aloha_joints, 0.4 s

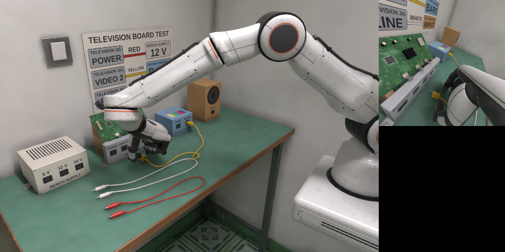R joints -37 46 74 -66 91 120, 674 262 27, 27 0 -96, 1 -100 1, 10, tips 25 43 155, 25 88 156, 10 62 98, -14 59 87, -30 56 79. Torso joints 464. Base. Camera 45 789 508, 57 -71 -41, -78 -63 0
[-0.647, 0.809, 1.300, -1.156, 1.597, 2.096, 0.07, 0.025, 0.043, 0.155, 0.025, 0.088, 0.156, 0.010, 0.062, 0.098, -0.014, 0.059, 0.087, -0.030, 0.056, 0.079, 0.464, 0.000, 0.000, 0.000]

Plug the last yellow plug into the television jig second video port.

[-0.663, 0.771, 1.348, -1.147, 1.564, 2.099, 0.07, 0.025, 0.045, 0.155, 0.025, 0.088, 0.156, 0.009, 0.062, 0.105, -0.014, 0.059, 0.091, -0.029, 0.055, 0.083, 0.464, 0.000, 0.000, 0.000]
